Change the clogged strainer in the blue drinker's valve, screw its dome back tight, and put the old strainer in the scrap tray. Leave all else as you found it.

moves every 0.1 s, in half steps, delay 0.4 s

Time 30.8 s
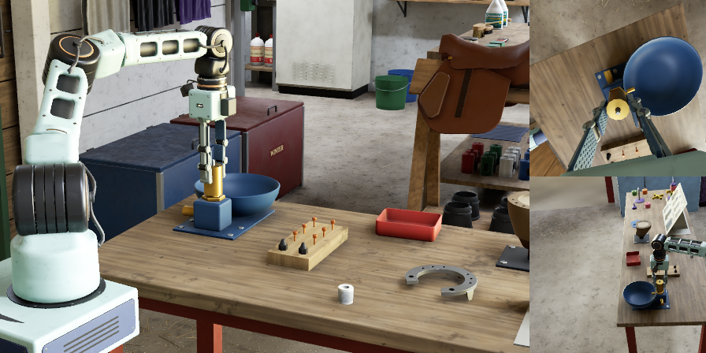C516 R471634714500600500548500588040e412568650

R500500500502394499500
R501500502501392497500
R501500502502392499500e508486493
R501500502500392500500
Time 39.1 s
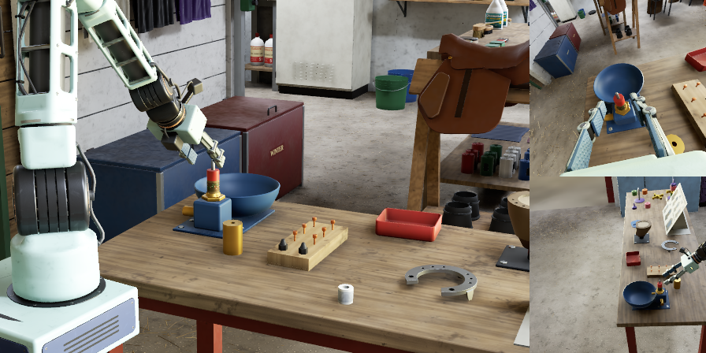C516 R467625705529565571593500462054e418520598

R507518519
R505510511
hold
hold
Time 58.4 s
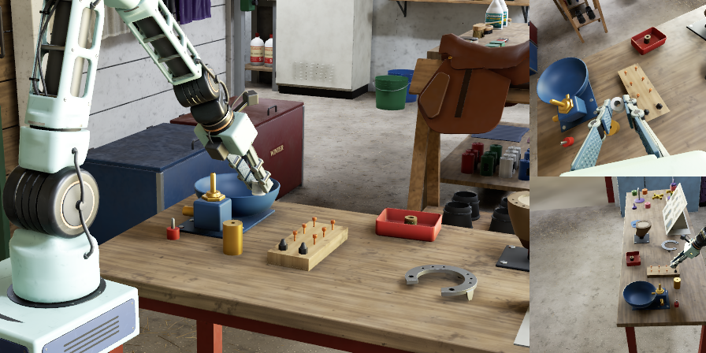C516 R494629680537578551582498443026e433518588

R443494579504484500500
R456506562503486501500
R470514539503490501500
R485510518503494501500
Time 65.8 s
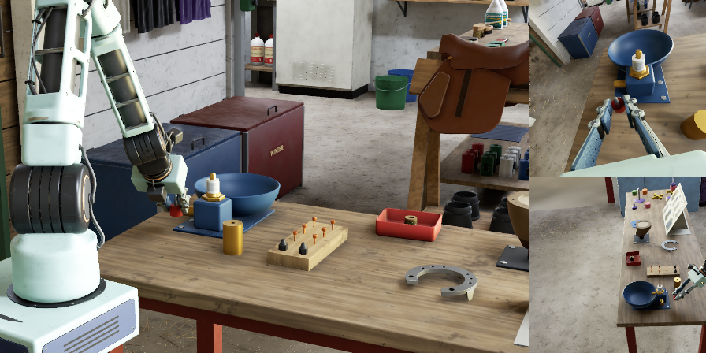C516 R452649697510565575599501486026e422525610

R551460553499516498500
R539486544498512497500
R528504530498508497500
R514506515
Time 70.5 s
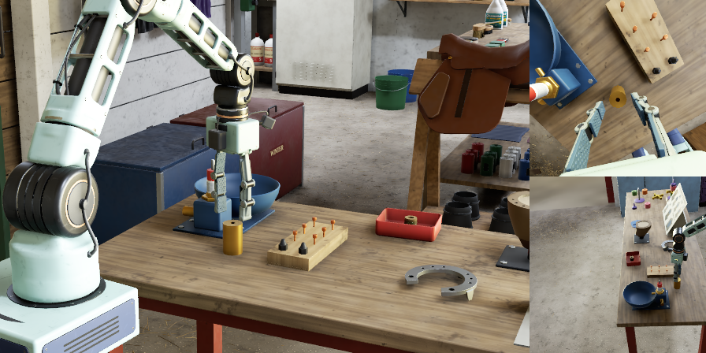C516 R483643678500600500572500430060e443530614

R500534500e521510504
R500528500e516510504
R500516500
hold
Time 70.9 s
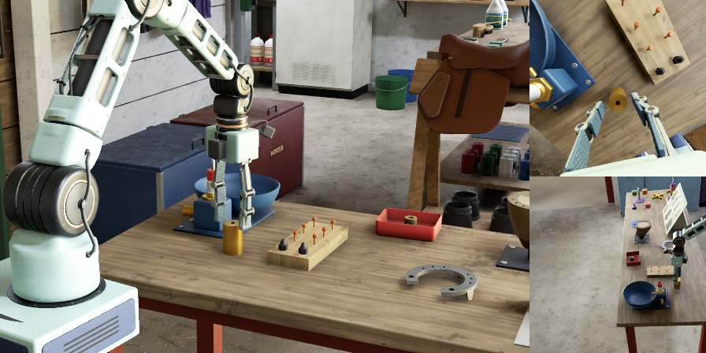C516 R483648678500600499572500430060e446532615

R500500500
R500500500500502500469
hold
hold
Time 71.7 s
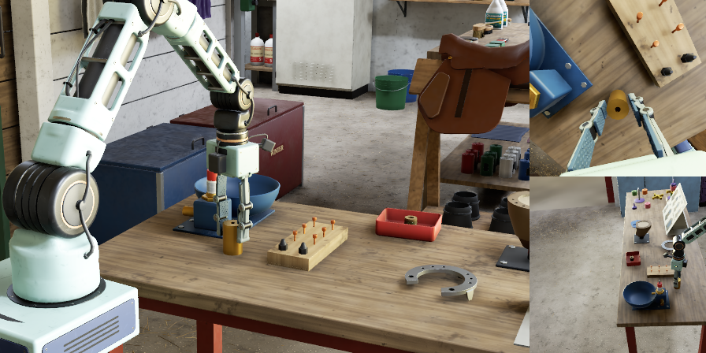C516 R483655678500600500571500430041e449534616

hold
R498480501500498500500
R499456505500496500500
R493430519502492499500
R485418530500488500500
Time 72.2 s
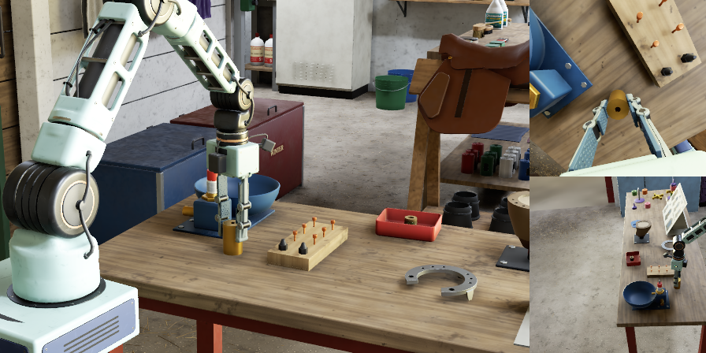C516 R483655678500600500571500430039e449534616

R478414544500488500500
R476420552500488500500
R477422558500488500500
R476426561501488502500
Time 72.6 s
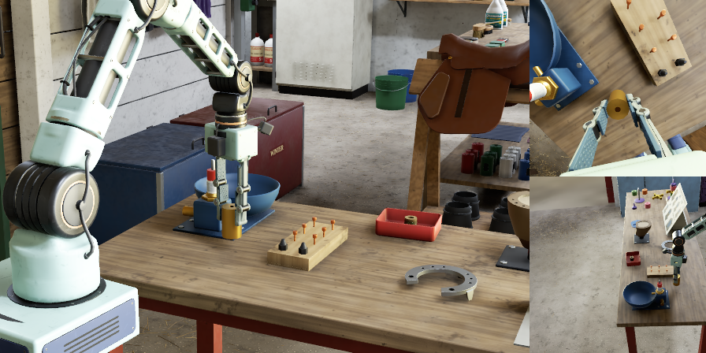C516 R482644681500600500574500433039e448531613

R478430565501488502500
R479432569500490500500
R478440572500490500500
R481450572502490499500
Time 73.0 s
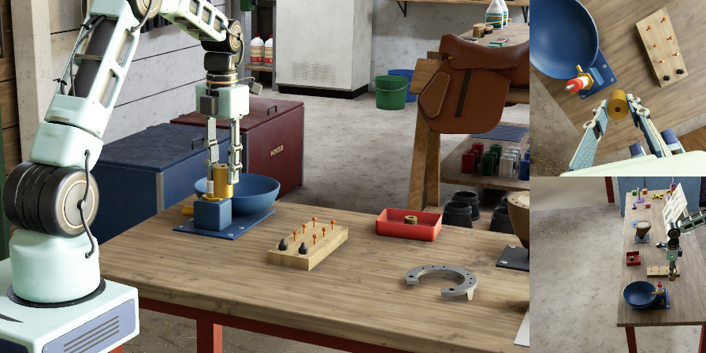C516 R477627693500600500580500440039e445531614

R488482554502490499500
R491508536503492501500
R496512516
hold
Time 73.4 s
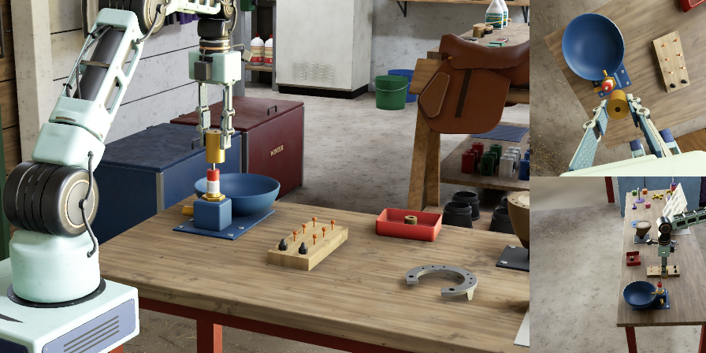C516 R473614706500600499584500446039e445538623

R500498500
hold
R500502500
R499510498500498500500
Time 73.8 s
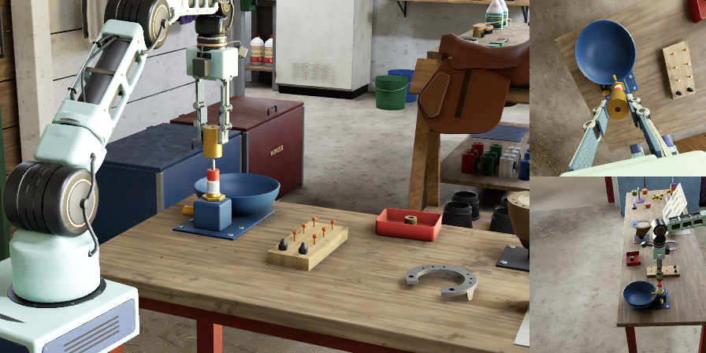C516 R471613714500600500587500451039e446545630

R501522497500494500500
R502538499500494500500
R500548500500494500500
R500554500500492500500e497504507
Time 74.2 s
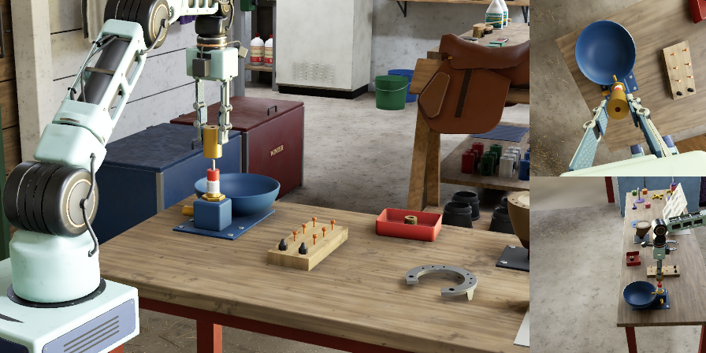C516 R471614714500600500587500451039e446544630

R500552500500492500500
R500546500
R500536500500496500500
R500526500
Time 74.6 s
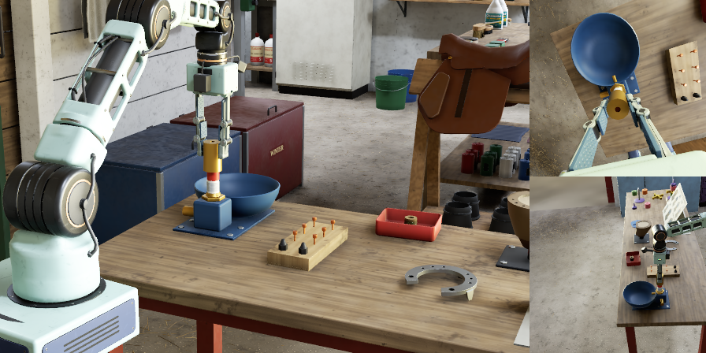C516 R471623714500600500589500455039e447545630

R500520500
R501512497
R500504500
hold
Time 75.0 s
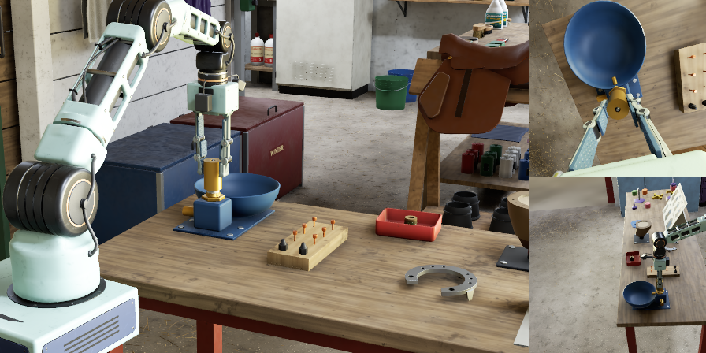C516 R471632714499600500591500459039e447546631

hold
R500504500500544500500
R500504500500588500500
R500504500500604500500
R500504500500606500500
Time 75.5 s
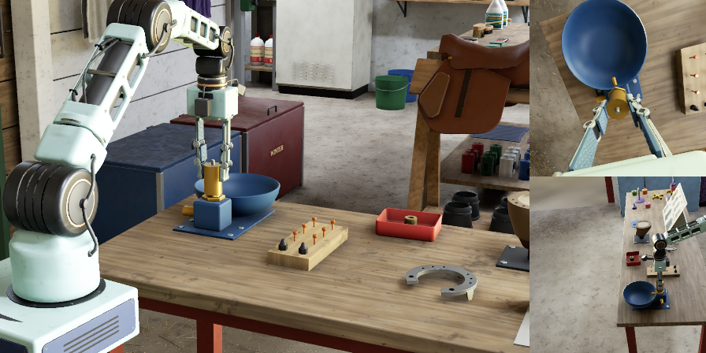C516 R471634714500600500591500459039e447547632

R500504500501606502500
R500504500501604502500
R500502500501606502500e477502512
R500502500501606502500
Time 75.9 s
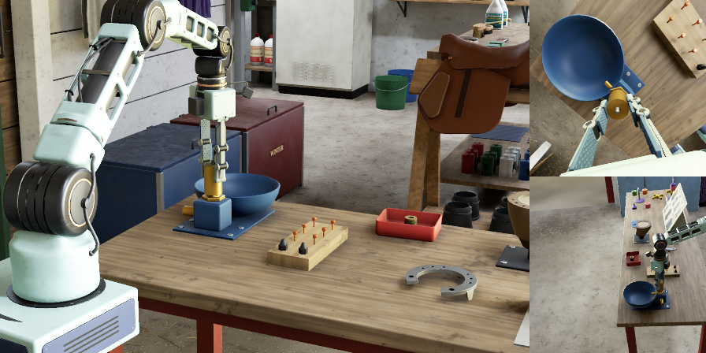C516 R471634714500600500550500414039e444546633

R498502501501606502500
R498502501500604500500
R498502501498604501500
R501502502499606503500
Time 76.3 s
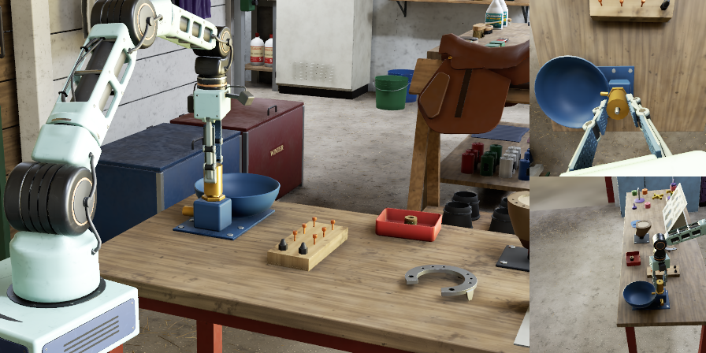C516 R471634714500600500484500401039e440546634

R501502502501606502500
R499502503501606502500e477508512
R499502503499604503500
R499502503499604503500
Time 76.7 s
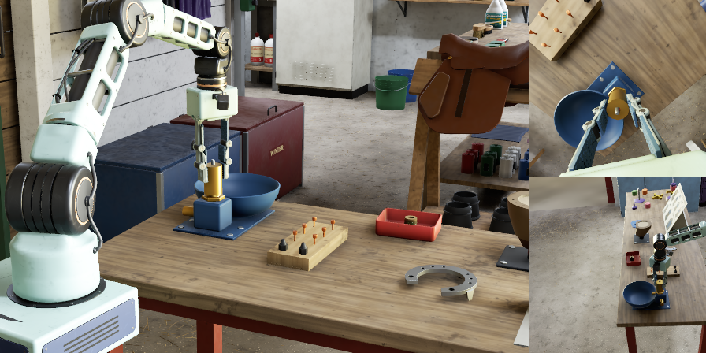C516 R471634714500600500413500450039e436547636

R501502502501606502500
R501502502501604502500
R501502502501602502500
R501502502501604502500e478512511
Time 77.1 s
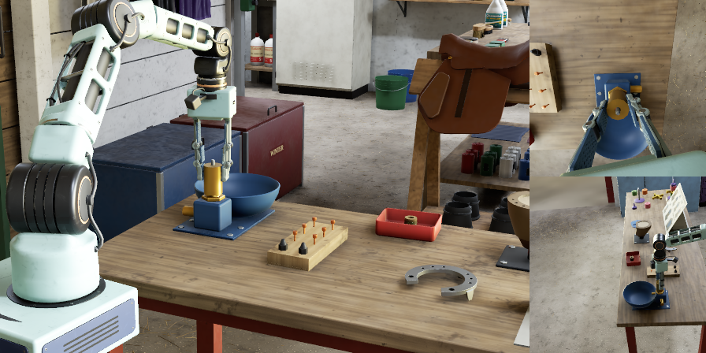C516 R471634714500600500404500527039e431548638

R501502502501606502500
R501502502500606500500
R501502502500604500500
R501502502500604500500
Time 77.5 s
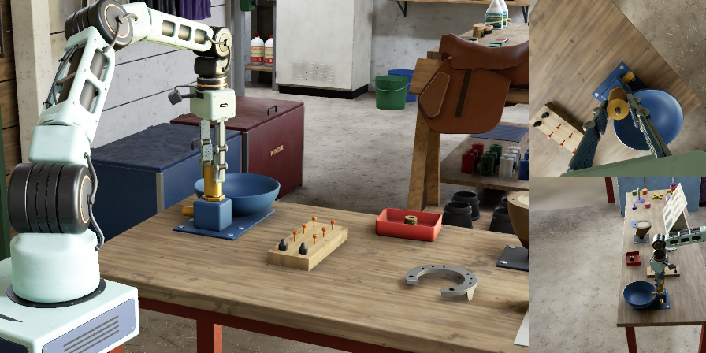C516 R471634714500600500452500587039e428550639

R500502500500606500500
R500502500500604500500
R500502500500604500500e481516511
R500502500500604500500
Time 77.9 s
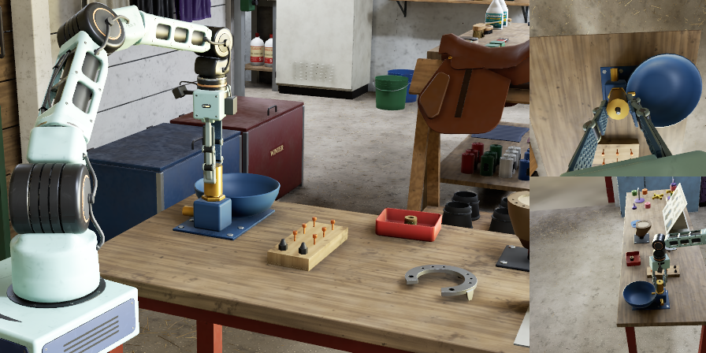C516 R471634714500600500519500598039e424553642

R500502500500604500500
R500502500501604502500
R500502500501606502500
R500502500500596500500e486520511
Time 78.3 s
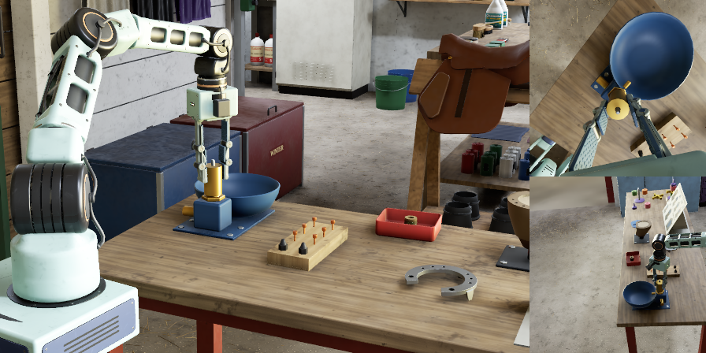C516 R471634714500600500589500547039e420555643

R498502501498560501500
hold
R500502500501504502500
hold
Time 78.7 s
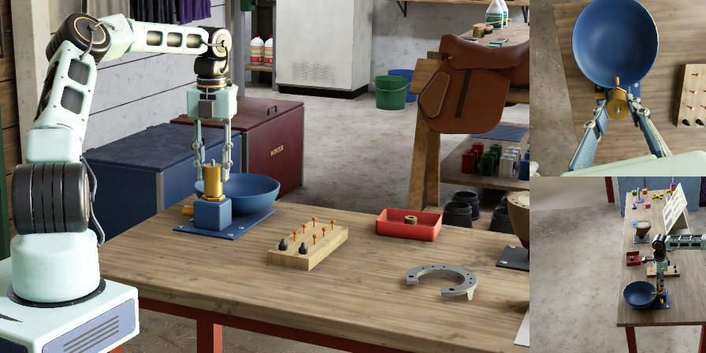C516 R471635714500600500596500470039e417558645

hold
R498502501500498500511
hold
hold
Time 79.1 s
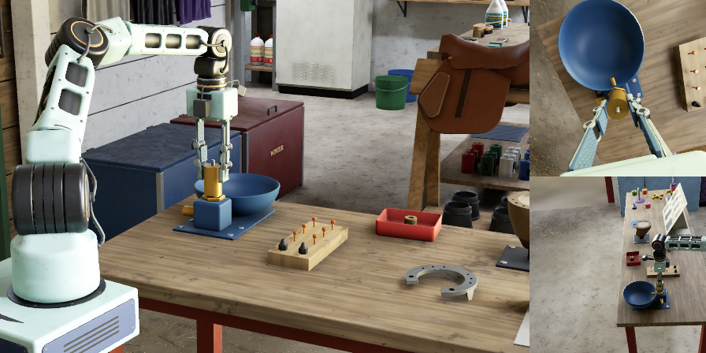C516 R471635714500600500589500454039e416560646

R502500499
R502500499500494500500
R500500500500454500500
R501500502500412500500
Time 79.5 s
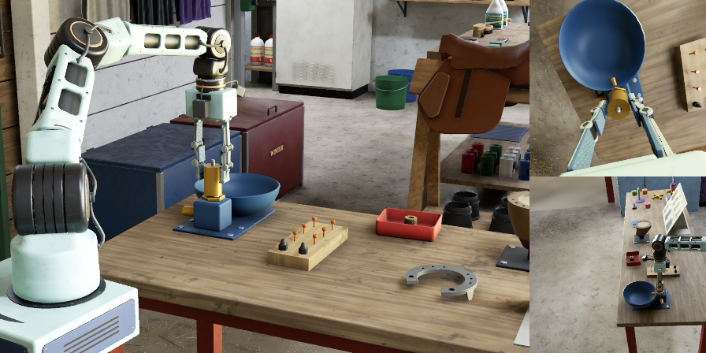C516 R471635714501600500589499454050e416560646

R502498499500394500500
R500500500500388500500
R500500500500388500500e510490494
R500500500499390498500
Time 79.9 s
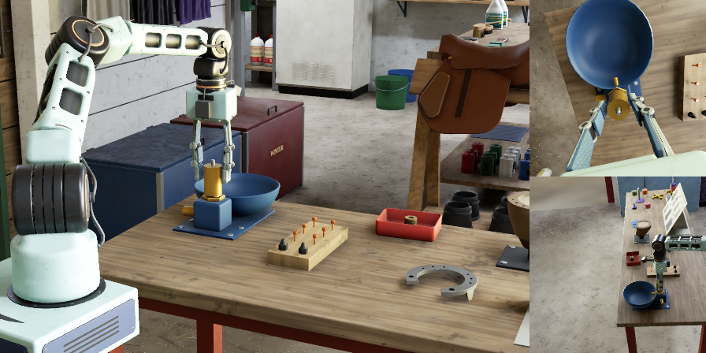C516 R471635714500600500597500476050e416559646

R500498500501390497500
R500498500500390500500
R500500500500390500500
R501500502500388500500
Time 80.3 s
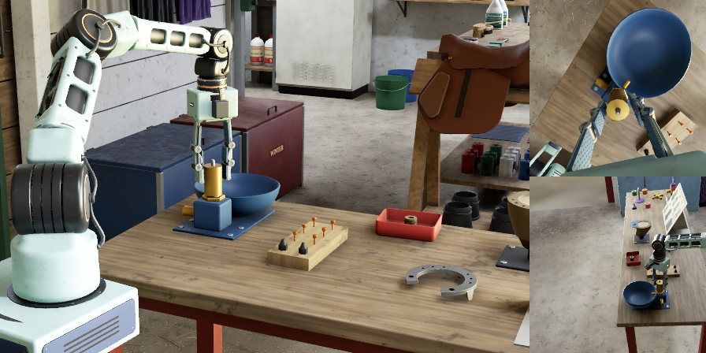C516 R471635714500600500588500548050e420556644

R499500498500390500500
R500500500500390500500
R500500500500390500500e515492493
R502500499500390500500
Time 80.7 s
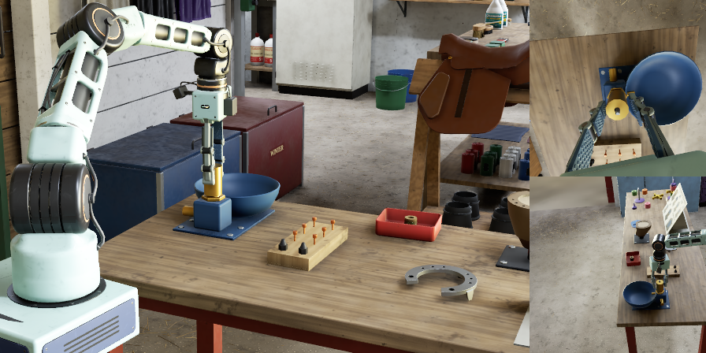C516 R471635714500600500523500597050e423553642

R500500500502390499500
R500498500501390497500
R500500500499388498500
R500500500500390500500
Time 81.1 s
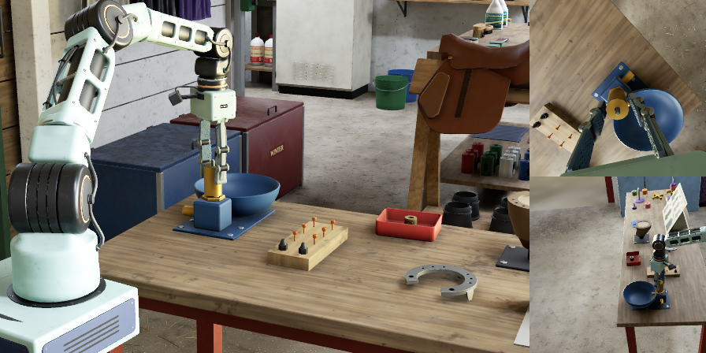C516 R471635714500600500435500576050e427550640

R502500499500390500500
R500498500500388500500e515498493
R498500501499390498500
R500502500499390498500
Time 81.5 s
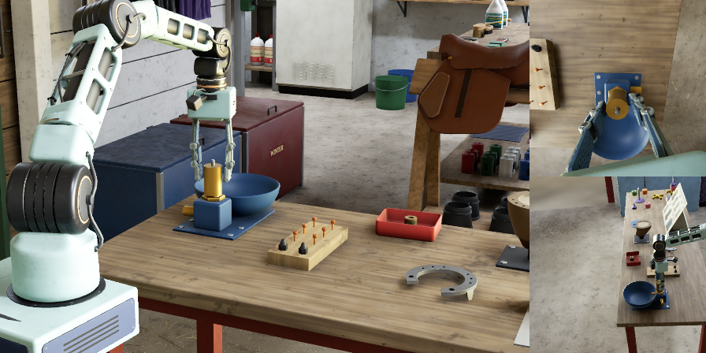C516 R471635714500600500400500503050e432548638

R500500500500390500500
R500498500500388500500
R500498500502390499500
R500500500502390499500
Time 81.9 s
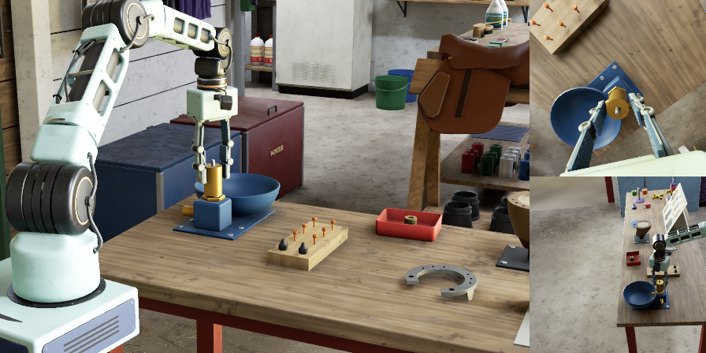C516 R471635714500600500431500428050e436547636

R500500500500392500500
R500500500500390500500e516502495
R502500499500390500500
R500500500500398500500
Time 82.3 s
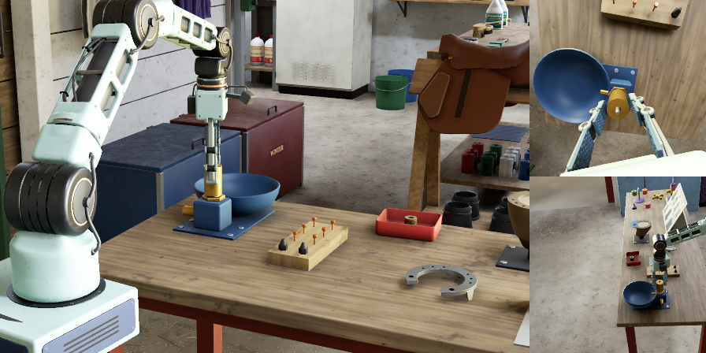C516 R471635714500600500508500400050e441546634

R500502500500438500500
R500502500500478500500
hold
R500498500500500500479
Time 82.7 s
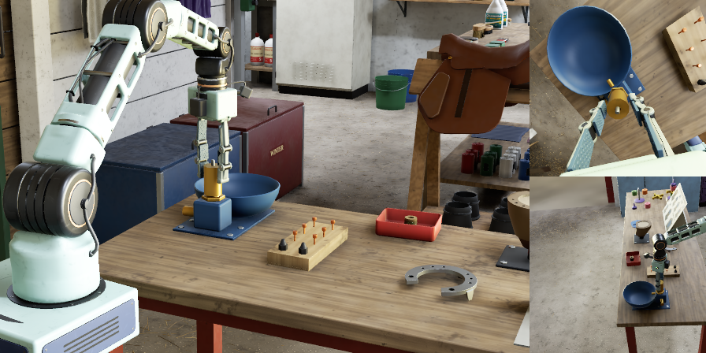C516 R471634714500600500579500438050e445547632

hold
R500500500
hold
hold
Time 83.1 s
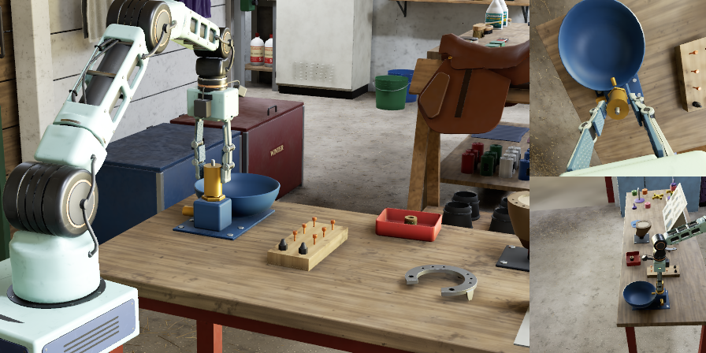C516 R471635714500600500589500454050e447547632

hold
R500500500500508500500
R500502500500548500500
R500502500500590500500
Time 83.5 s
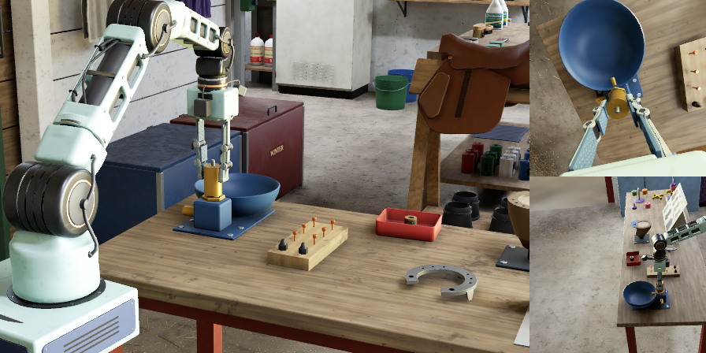C516 R471635714500600500589500455039e447547632

R500502500500608500500
R500502500500608500500
R500502500500608500500
R500502500500610500500e476500510
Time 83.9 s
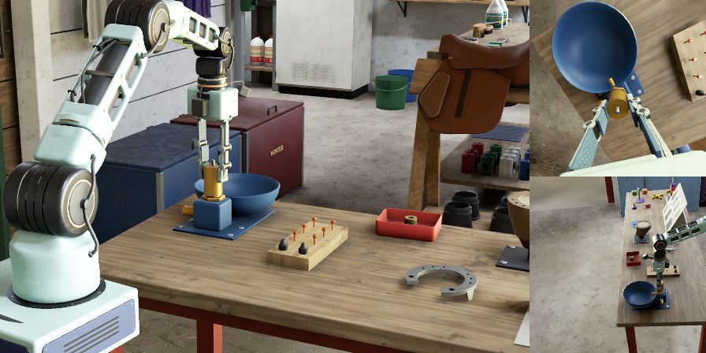C516 R471635714500600500575500434039e446547632

R500502500501610502500
R500502500501612502500
R501502502500610500500
R501502502500610500500
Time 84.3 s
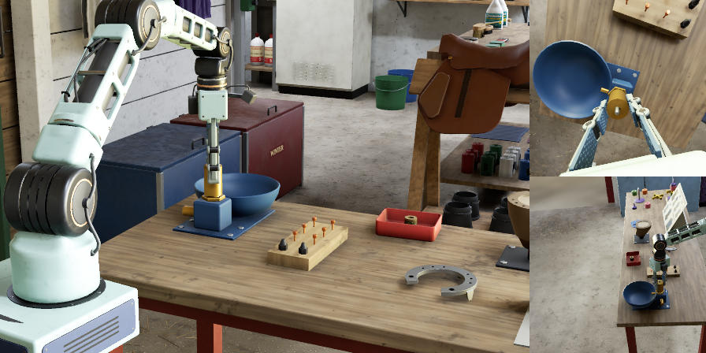C516 R471635714500600500512500401039e442547633

R501502502500610500500e476508510
R501502502501610502500
R501502502501612502500
R501502502499610503500
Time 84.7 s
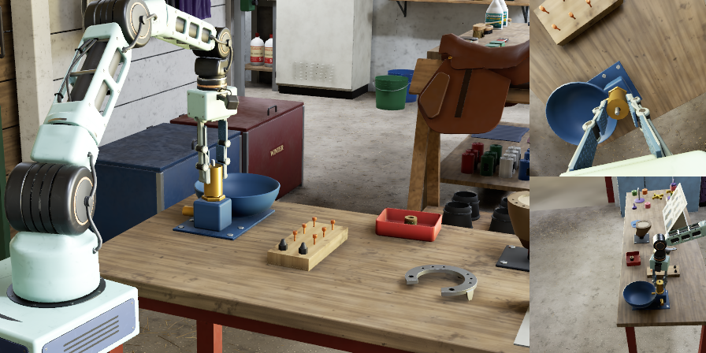C516 R471635714500600500427500432039e437547635

R501502502499610503500
R501502502501612502500e477510512
R501502502501608502500
R501502502501612502500
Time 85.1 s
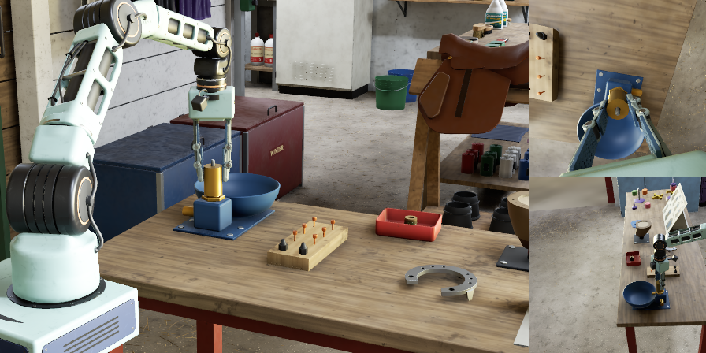C516 R471635714501600500400501508039e432548637

R501502502501612502500
R501502502501610502500
R501502502500610500500
R501502502500608500500e477514512
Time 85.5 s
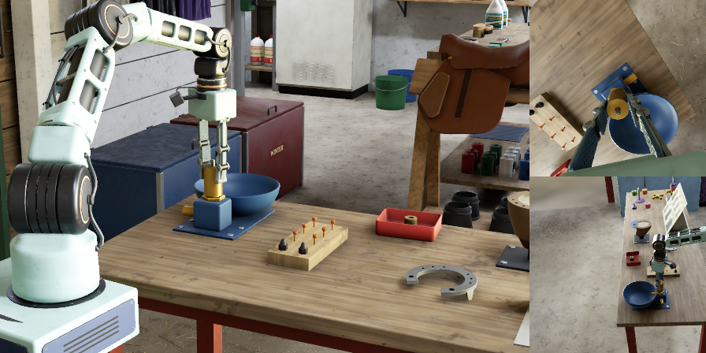C516 R471635714500600500440500580039e428550639

R501502502500612500500
R501502502500610500500
R501502502500610500500
R501502502500608500500
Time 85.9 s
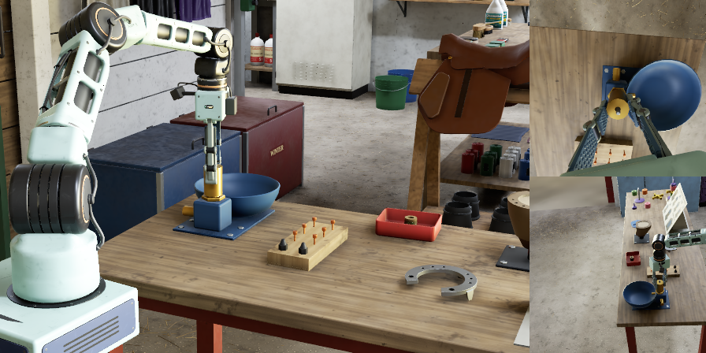C516 R471635714500600500508500600039e425553641

R501502502500610500500
R501502502500612500500e483520510
R501502502500612500500
R501502502501604502500
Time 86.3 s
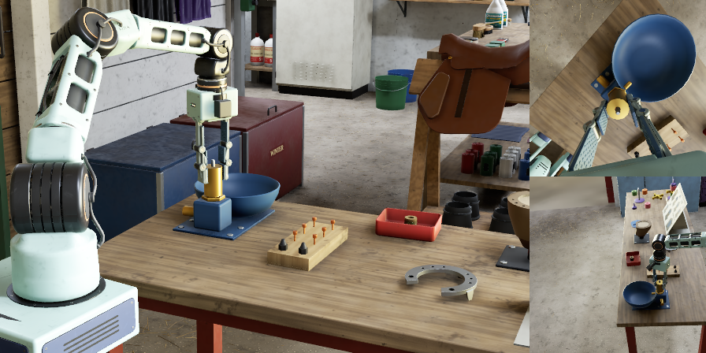C516 R471635714500600500580500560039e420555643

R501502502501564502500
R501502502500522500500
hold
hold
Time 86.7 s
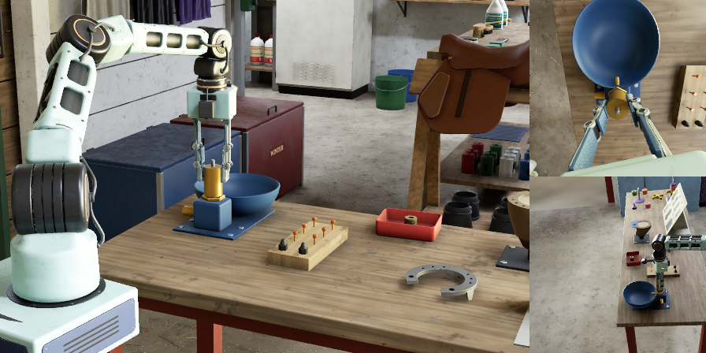C516 R471635714500600500598500481039e417559645

R501502502500500500511
hold
hold
hold
R499500498500492500500
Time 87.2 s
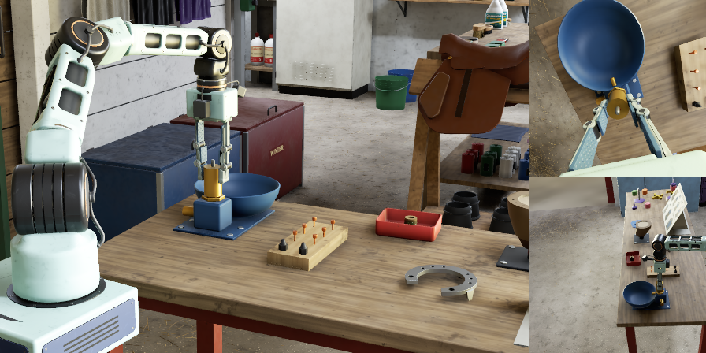C516 R471635714500600500589500454039e416560646

R499500498500452500500
R500500500500412500500e509490495
R500500500500392500500
R500500500500388500500
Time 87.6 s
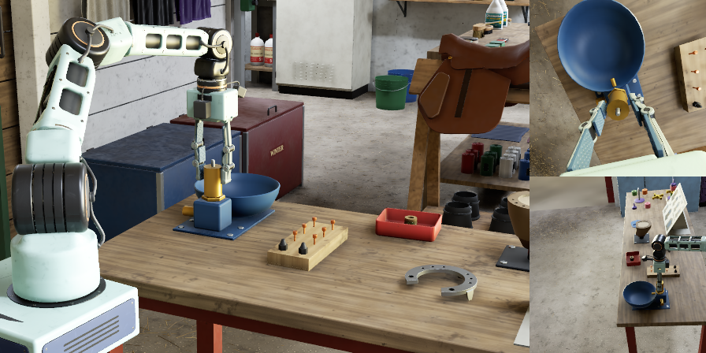C516 R471635715500600500589500454050e416560646

R500498500500390500500
R500500500500390500500
R500500500500390500500e512490493
R500500500502390499500
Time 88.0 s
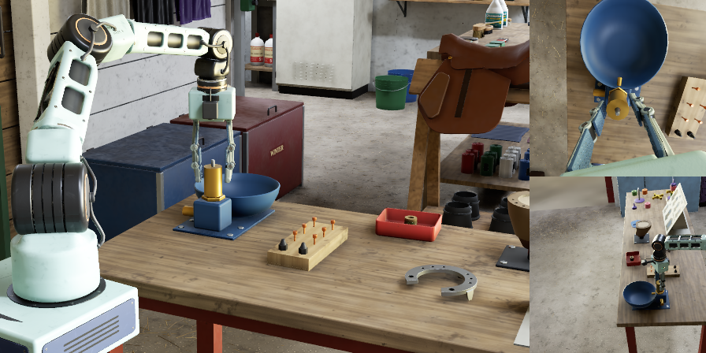C516 R471635714500600500600500508050e418558645

R500500500502388499500
R502498499499388498500
R500500500499392498500
R498500501500390500500
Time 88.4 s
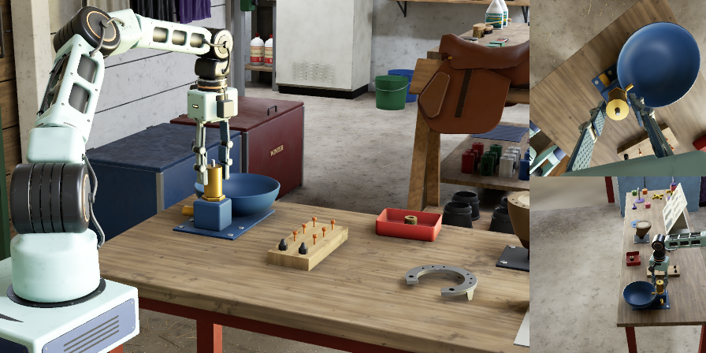C516 R471635714500600500561500579050e422555643

R500500500500390500500
R502500499500390500500e515492493
R500500500500390500500
R498500501500390500500
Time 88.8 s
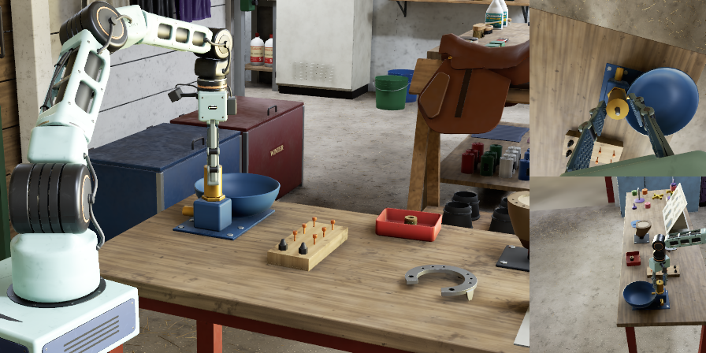C516 R471635714500600500482500598050e425552641

R500500500501390497500
R500500500502388499500
R500498500500390500500
R502500499500390500500
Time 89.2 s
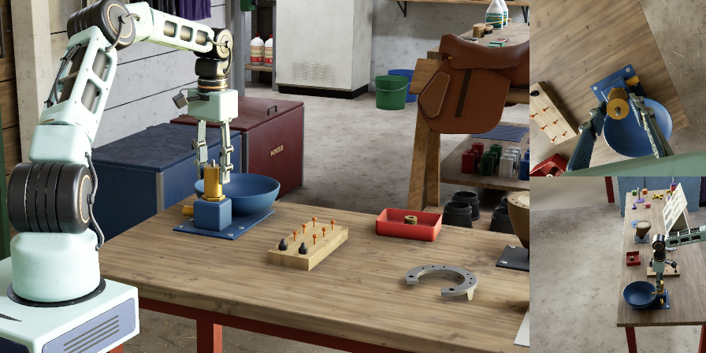C516 R471635714500600500415500552050e429550639

R500500500499390498500e515498493
R500500500499388498500
R500500500500390500500
R500500500500392500500
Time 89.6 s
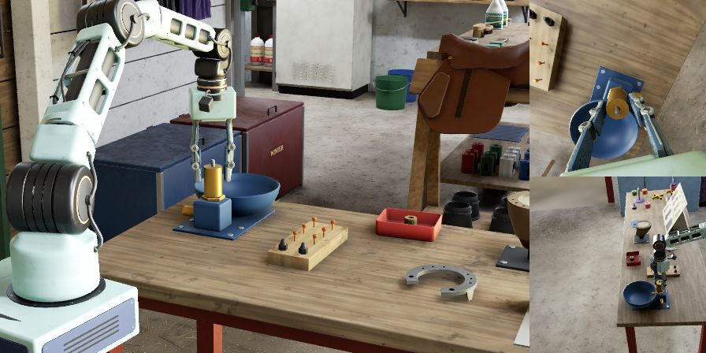C516 R471635714500600500402500482050e434548637

R500500500502390499500
R500500500502390499500
R502500499500392500500e515498493
R500500500500390500500
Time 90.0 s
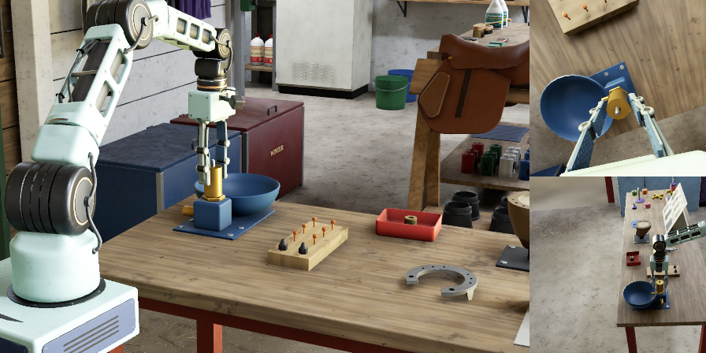C516 R471635714500600500457500410050e438547635

R498500501500388500500
R500500500499398498500
R500500500500436500500
R500500500500480500500
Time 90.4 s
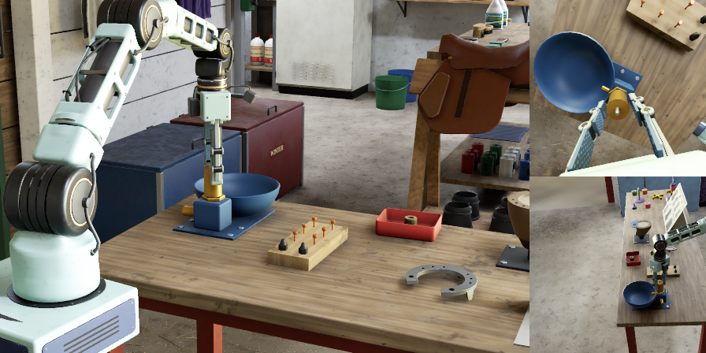C516 R471635714500600500528500404050e443546633

hold
R500500500500500500479
hold
hold
